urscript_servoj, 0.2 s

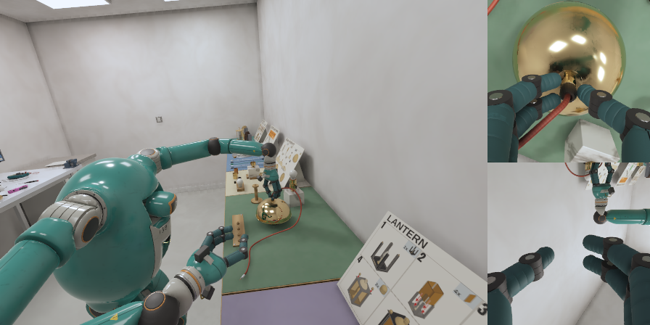R joints -9 80 11 121 -8 28 -4, 421 -264 298, 57 82 0, -82 57 1, 28, tips 0 -23 146, 12 22 147, -12 22 147. L joints 91 51 -75 66 -87 86 156, 592 241 146, 1 0 -100, -53 84 -1, 15, tips 0 17 145, 12 -15 146, -12 -15 146. Torso joints 474. Base. Camera 453 -738 643, 1 95 -30, 99 -5 -10
servoj([-0.1530, 1.3948, 0.1939, 2.1202, -0.1422, 0.4970, -0.0669]) # right
rq_move(198) # right
set_thumb([0.000, -0.023, 0.146]) # right
set_index([0.012, 0.022, 0.147]) # right
set_middle([-0.012, 0.022, 0.147]) # right
servoj([1.5941, 0.8975, -1.3004, 1.1561, -1.5209, 1.5095, 2.7281]) # left
rq_move(224) # left
set_thumb([0.000, 0.017, 0.145]) # left
set_index([0.012, -0.015, 0.146]) # left
set_middle([-0.012, -0.015, 0.146]) # left
set_torso([0.474])
set_base([0.000, 0.000, 0.0000])

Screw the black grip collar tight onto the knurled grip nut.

servoj([1.5959, 0.8909, -1.3009, 1.1423, -1.5164, 1.5177, 2.7558]) # left
rq_move(238) # left
set_thumb([0.000, 0.014, 0.145]) # left
set_index([0.012, -0.012, 0.146]) # left
set_middle([-0.012, -0.012, 0.146]) # left
